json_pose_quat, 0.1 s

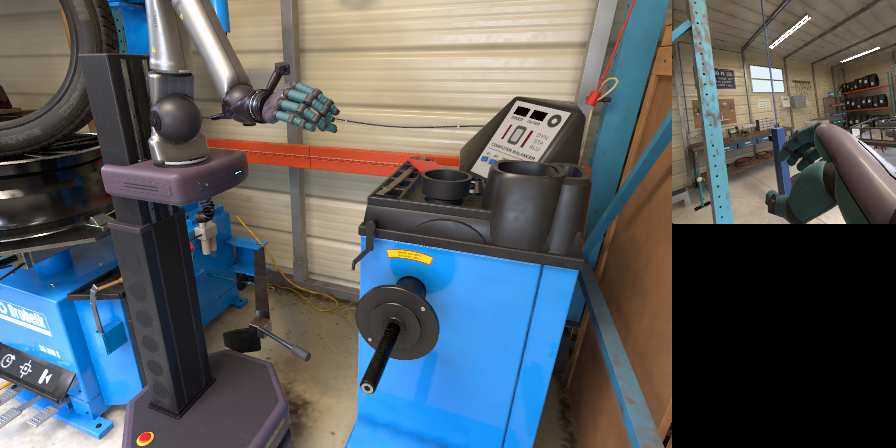R 505 -94 1214, 90 6 -44, 33 -75 57, 40, tips 16 21 124, 21 74 125, 4 77 125, -12 76 122, -27 78 109. Camera 786 -745 1304, -36 85 -38, 92 38 0
{"arm": {"position": [0.505, -0.094, 1.214], "rotation": [0.162, 0.788, 0.313, 0.505], "gripper": 0.040, "thumb": [0.016, 0.021, 0.124], "index": [0.021, 0.074, 0.125], "middle": [0.004, 0.077, 0.125], "ring": [-0.012, 0.076, 0.122], "little": [-0.027, 0.078, 0.109]}}

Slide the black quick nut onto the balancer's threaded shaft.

{"arm": {"position": [0.523, -0.030, 1.197], "rotation": [0.158, 0.787, 0.367, 0.469], "gripper": 0.031, "thumb": [0.016, 0.031, 0.122], "index": [0.021, 0.068, 0.124], "middle": [0.004, 0.072, 0.124]}}
